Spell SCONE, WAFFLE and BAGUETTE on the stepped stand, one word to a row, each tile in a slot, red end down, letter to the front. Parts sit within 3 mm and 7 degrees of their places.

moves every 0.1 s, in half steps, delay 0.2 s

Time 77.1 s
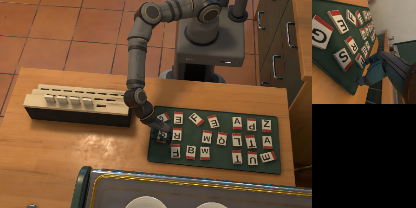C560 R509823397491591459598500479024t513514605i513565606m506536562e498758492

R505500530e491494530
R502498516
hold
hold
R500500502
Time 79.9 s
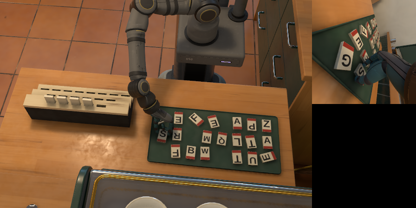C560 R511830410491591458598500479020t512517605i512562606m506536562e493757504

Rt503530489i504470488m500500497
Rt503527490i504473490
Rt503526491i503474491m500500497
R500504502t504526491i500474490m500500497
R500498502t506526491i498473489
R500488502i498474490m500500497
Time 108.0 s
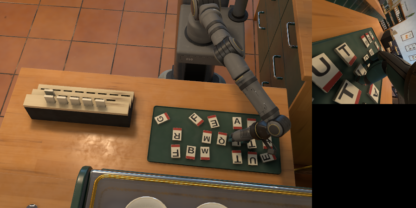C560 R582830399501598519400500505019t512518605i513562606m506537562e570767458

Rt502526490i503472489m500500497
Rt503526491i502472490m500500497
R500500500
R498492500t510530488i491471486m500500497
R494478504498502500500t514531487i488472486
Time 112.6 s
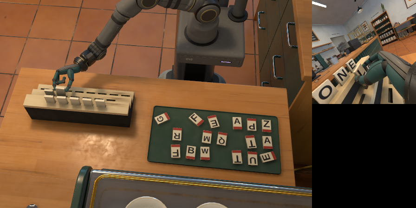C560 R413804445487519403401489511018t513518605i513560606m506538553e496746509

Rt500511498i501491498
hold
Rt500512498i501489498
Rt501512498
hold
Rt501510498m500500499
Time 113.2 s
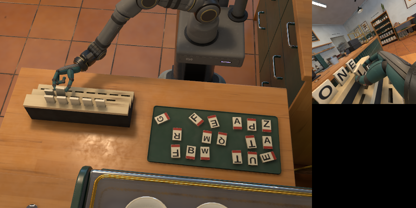C560 R413804445487519403401488511018t512518604i513560605m506538553e496746509

Ri501490498
R502500498t501509498i501491498
R502500498502502502500t501508498
R504502498
R504504498502502502500m500500501
R502506498502502502500t501511498i501490498
R502506498i502489498
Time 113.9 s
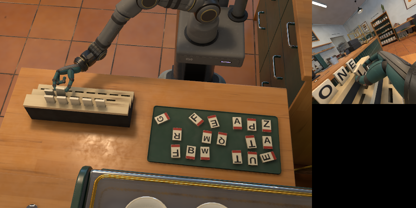C560 R413804444486520403401488511018t512518604i512560605m506538552e496746509

R502506498t501512498
R504508498m500500499
R504508498
R504508500500500498500
R502508500500500496500
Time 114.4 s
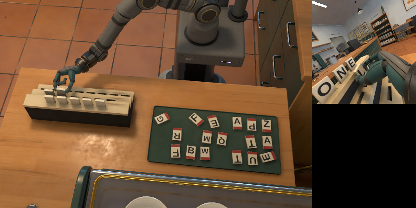C560 R414805444485520403402487512018t512519604i513560605m506538553e496746508

R498510500500500490500t501510498i501490498
R494510500500500486500
R494510500498500484500
R494510500498500486500
R496508500
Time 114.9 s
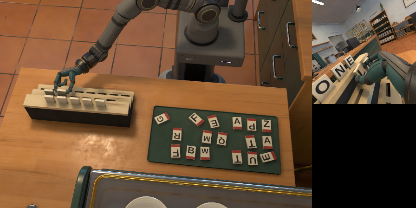C560 R414808444486521403401492512018t512519604i513560606m506538552e496747508

R498506500500500494500
hold
hold
hold
Rt501505499i501495499
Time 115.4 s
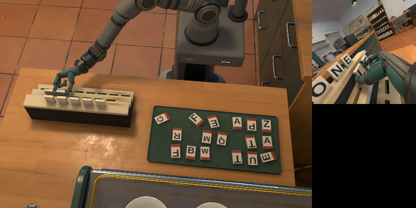C560 R413810445488521403401499512018t512519604i513560606m506538552e496748509

Rt500501500i500499500
Rt500499500i500501500
Rt500498500i500501500
Rt500498500i500502500
Rt500497500i500503500
Rt500497500i500503500
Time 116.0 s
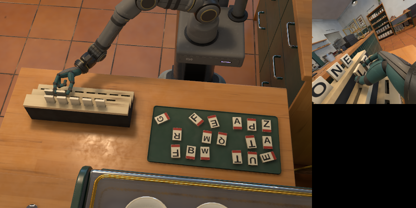C560 R413810445488521403401499512021t512517605i513562606m506538552e496748509

hold
hold
hold
hold
hold
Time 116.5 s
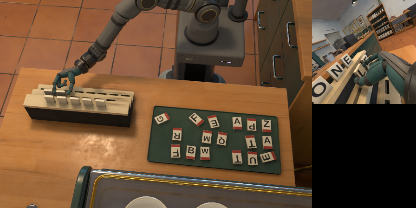C560 R413810445488521403401499512025t512514605i513565606m506538552e496748509

R500498502
R502498510
R507494520502496500500
R511488528504488500500
R517484530506476500500m500499503
R525480527510462500500t501500500m500498506
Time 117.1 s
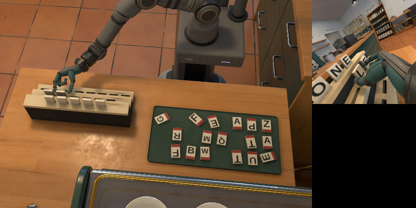C560 R413809447489521403401499511025t512514605i513565606m506538552e496747510

R533478521516448502500m500499507
R540476515522436503500
R548478507526428505500i500499500m500501504
R556480501528422509500
R560482494526420511500m500500502
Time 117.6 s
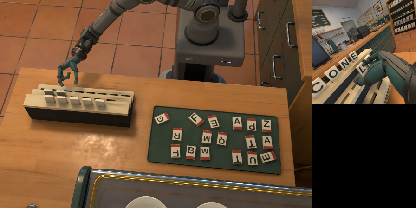C560 R421805452521531407403498477025t513513605i513565606m506536559e496744514

R564484492526420515500
R568486488525422519500
R572486484521422521500
R574486480519422524500
R577488478515422526500
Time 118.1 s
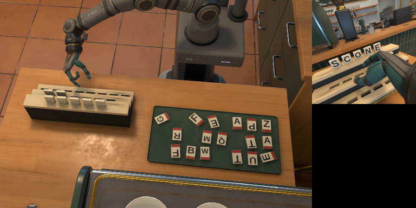C560 R436802452563552442433498426024t513513605i513565606m506536562e494750510

R579488478513422528500
R583490478509424530500
R587490476505424530500
R589492474501424532500e527468459
R593494474499424532500
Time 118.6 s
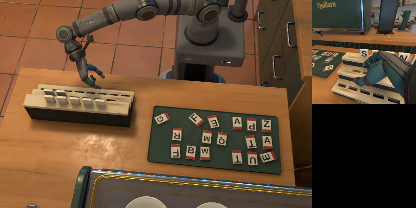C560 R451800449571568485480499402024t513513605i513565606m506536562e495754502

R593496474495424532500
R597498475491424530500
R597500475487424528500
R599500475483426528500
R599502475481426527500
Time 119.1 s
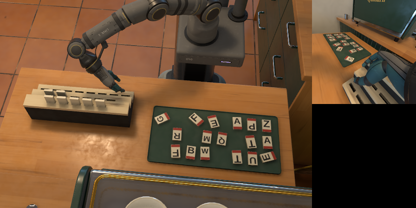C560 R473800445547585521542499409024t513513605i513565606m506536562e503744493

R599504477477426525500
R601506475475426523500e554450495
R601506475470426519500
R601508477468426517500
R599512477466426513500
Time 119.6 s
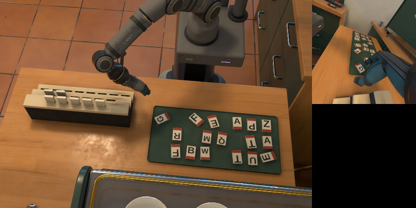C560 R494801439516596523584499446024t513513605i513565606m506536562e517731488

R599516477466426509500
R597518477464428503500
R597520475462428499500
R593524476462428495500
R593528474462428493500
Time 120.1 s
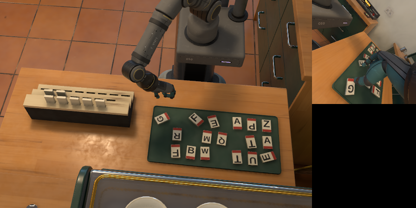C560 R515804434501600501600499500024t513513605i513565606m506536562e527724488

R591534474462430487500
R589542472462430483500e511518470
R579550474465436481500e511526460
R565558474471448481500e507534456
R547556479480464485500e503534460
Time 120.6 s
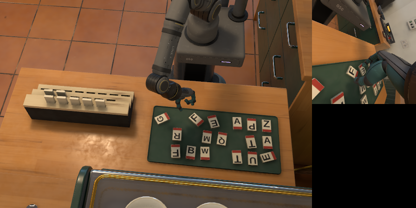C560 R536812427515596476585499552024t513513605i513565606m506536562e530724485

R528548487e503526470
R514532494e506516482
R504518498e504506492
R500506500
hold
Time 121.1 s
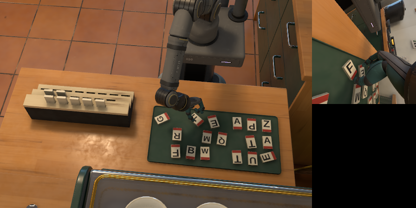C560 R545822424529591470573500569024t513513605i513565606m506536562e532730477

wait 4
R496506504t500498500i500502500
R492512508
R488520512
R488526514498502500500
R490528512
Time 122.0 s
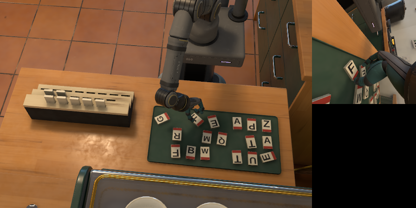C560 R545823424529591470573500568025t513513605i513565606m506536562e532731477

R492526510
R494520504
R496516502
hold
R500504500e506504494
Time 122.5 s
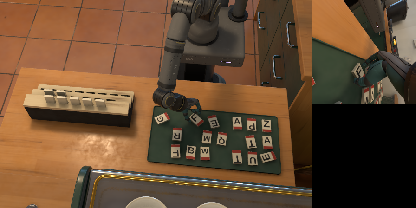C560 R542829427528591469574500568027t512512604i513566606m506536562e530732476

hold
hold
R500500498500500500500i500501500
Rt500503500i500497500
Rt500505500i500495500
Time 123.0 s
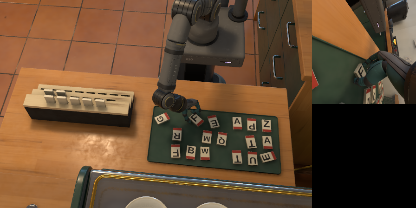C560 R542830427529591469573500568027t512512604i513566606m506536562e531733475

Rt500505500
Rt500505500i500494500
Rt500504500i500495500
Rt500504500
Rt501512498i502486497m500500499
Rt502524492i504475491m500500498
R500502500t502522493i503477492m500500497
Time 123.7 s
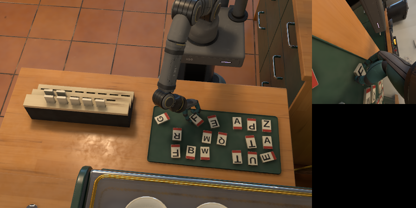C560 R542830427529591469573500568019t512517605i512561606m506536562e531733475

Rt501513497i502486496
R500500500t501509498i502491498m500500497
R500492500t501511498i502490498
R500482504500502500500t501513497i502488497m500500497
R500466510502512502500t501511498i501490498
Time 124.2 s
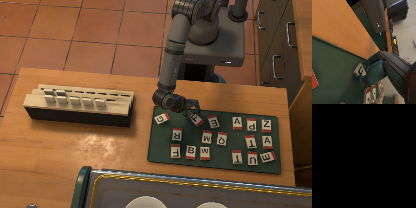C560 R542830427529591469573500568017t512518604i512559605m506536558e531733475

R499454520506524504500t501509498i501492498m500500497
R495448528510542506500i501491498
R491450532514556506500t501510498i501490498
R483454536520568505500t501514497i502486496m500501499
R477458537524574505500t501518496i502482495
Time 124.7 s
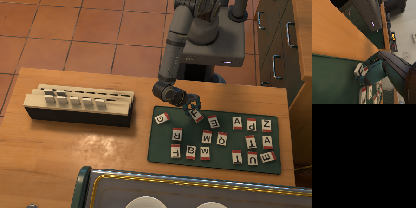C560 R542823429522592468582500558018t513518604i513560605m506536554e533727481

R471462535526578503500t502521495i503480494m500501499
R465466533526578501500t502524493i503477492
R459470529526578497500t503525492i504475491
R453472527528578495500i503476492
R447472525528578491500t502522493i504478492
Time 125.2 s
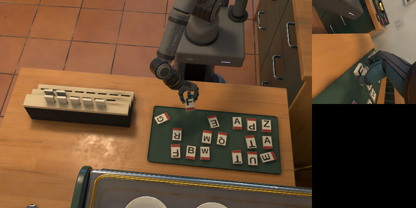C560 R536814437503597477600498506017t513518604i513559605m506538553e538716494

R443474525526578489500
R437476524524578485500t501520494i504480493
R435476524522578481500t501516496i502483495
R429478522519578479500t501511498i500489498
R424478520517578478500t501510498i500491498
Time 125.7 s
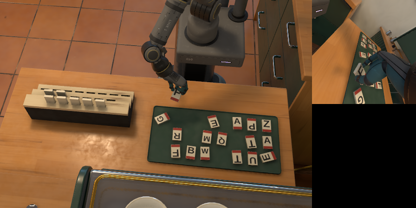C560 R525808444502600497585497448017t513518604i514559605m506538553e540713501

R420480520515578476500i500490498
R418480518513578472500t501510498
R414482518509578472500
R412482518505578470500
R410484516501576470500
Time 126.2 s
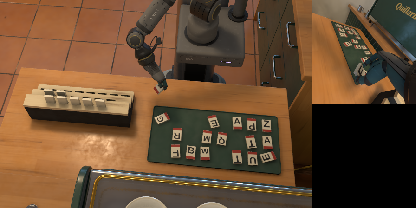C560 R509804449520598504540495409018t513518604i513560605m506538553e538713504

R408484516497576470500
R404486514493576470500
R402486513489576470500e470508507
R400488511485576472500t501512498i501488497
R398490509483576472500t502514497i502486496
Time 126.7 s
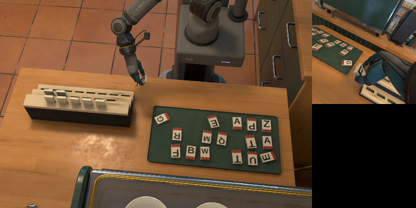C560 R489800452541590486481493402018t513518604i513560605m506538553e533714504

R398492507479576475500t502517496i502483495
R396492503475576477500t502520495i503481495
R396494499471576481500t502523493i503479493
R394498495470574483500t502525492i503476492
R394502489468574487500i502477492
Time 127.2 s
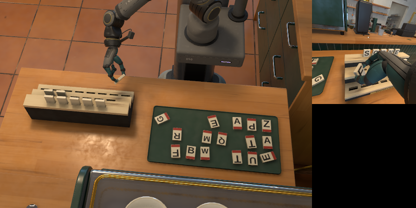C560 R467797453540577450429491430018t513518604i513559605m506538553e526717505

R390506485466574491500t502523493
R389510477464572495500t502521494i504479493
R393518471466566497500t501520495i503480494
R407528468470554501500t501518495i503482495
R423534468476540503500t501517495i503483495
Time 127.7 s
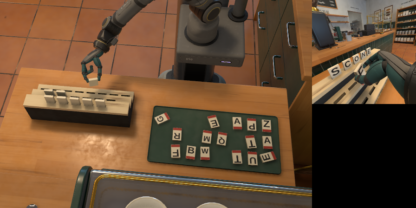C560 R442797449510557418403489481017t513518604i512559605m506538553e519722502

R449536473t501516496i503484496
R471530481494510502500
R490520490t501518496i502483495
Rt500512498i501488497
Rt500507499i500492499
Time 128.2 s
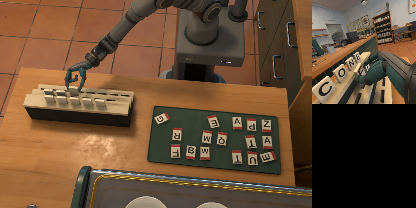C560 R426802444487543411401488509017t513518604i513559605m506538553e511732495

hold
hold
Ri501493498
Rt500507498
Rt500506499i501494499
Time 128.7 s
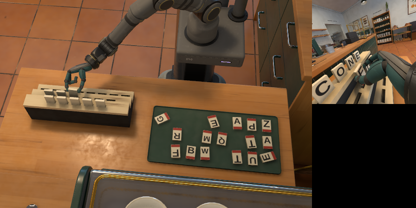C560 R425804443486542411401488510018t513518605i512560606m506538553e510733494

Rt500507499i501493499m500500501
Rt501511498i502490498
Ri502489498m499500500
Rt501512498i502488498m500500499
R500500498498500502500i501488497
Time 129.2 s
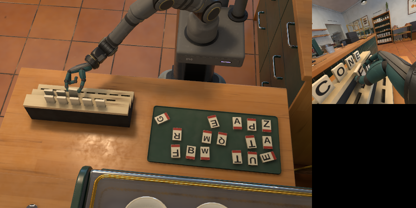C560 R425804443486543411401488510018t513518604i512560605m506538554e511733494

R500502498498502502500
Rt501510498i501489497
R502504500500502502500i501491498
R504506500
R504508500
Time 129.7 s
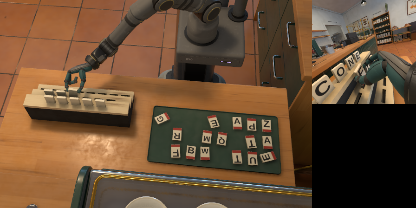C560 R425804443485542410401487511018t513517604i513559605m506538553e510733494

R504508500
R504508498
R502508498500500498500
R500508498500500496500
R496508500500500490500
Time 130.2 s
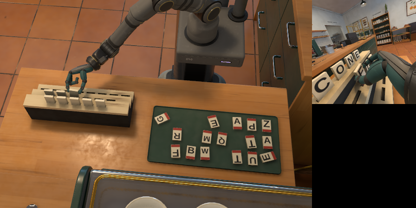C560 R426806443484542410402486511018t513518604i512559605m506538553e510734493

R494510500498500486500
R494510500498500484500
R494510500498500486500
hold
R498504500500500494500
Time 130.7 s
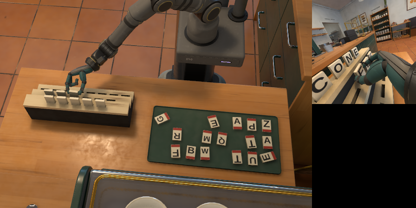C560 R425808443487542410401494511018t513518604i512559605m506538553e509735494

R498502500
hold
hold
hold
Rt501508499i501492499
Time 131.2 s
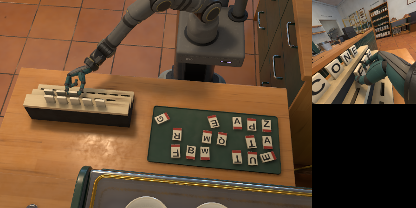C560 R425809443489542410401499511018t513518604i512559605m506538553e508735495

Rt500503500i500497500
Rt500499500i500501500
Rt500499500
Rt500498500i500502500
Rt500498500i500502500
Rt500497500i500503500
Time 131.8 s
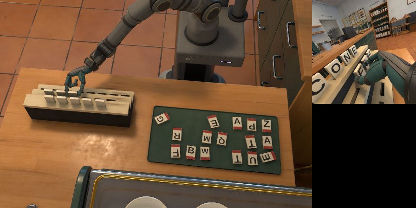C560 R425809443489542410401499511020t512516605i512561606m506538553e508735495

Rt500498500i500503500m500500501
Rm500499504
hold
hold
hold
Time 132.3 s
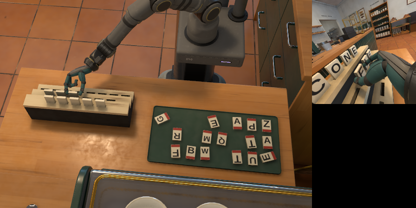C560 R425809443489542410401499511025t512514605i512564606m506537553e508735495

hold
R502498506
R504492514
R511476522506506500500
R519460524514512498500
R534444513526518495500m500500503
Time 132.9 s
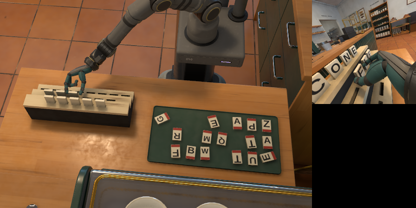C560 R425809444489542410401499511024t512513605i512565606m506537557e508735495

R546434497538522493500m500500504
R559432476546524491500m500500504
R567438464550524487500m500500503
R573450454548520485500
R575458448546516483500
